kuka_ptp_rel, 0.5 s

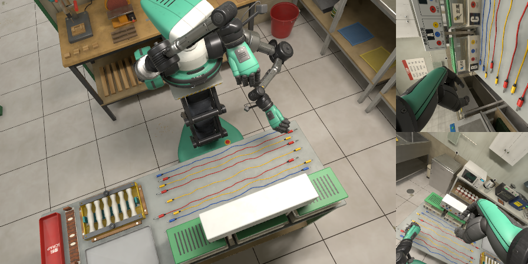R joints 143 -13 -77 27 -86 101 -133, 447 107 667, -2 14 -99, 100 3 -1, 13, tips 15 27 124, 15 66 125, 6 44 74, -10 40 66, -22 39 60. L joints 12 58 -26 136 -1 -86 9, 444 317 189, 29 73 -62, -94 35 -2, 13, tips 15 -27 124, 16 -66 125, 6 -44 74, -10 -40 66, -21 -39 60. Torso joints 335. Base. Camera 927 -149 1370, -46 4 -88, 33 94 -12

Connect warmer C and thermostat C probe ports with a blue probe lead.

R: PTP_REL {A1 -13.73, A2 8.61, A3 3.33, A4 14.74, A5 8.88, A6 -20.74, A7 19.41}
R: GRIP(12.9)
L: PTP_REL {A1 0.04, A2 -0.06, A3 -0.08, A4 0.01, A5 -0.08, A6 -0.07, A7 -0.02}
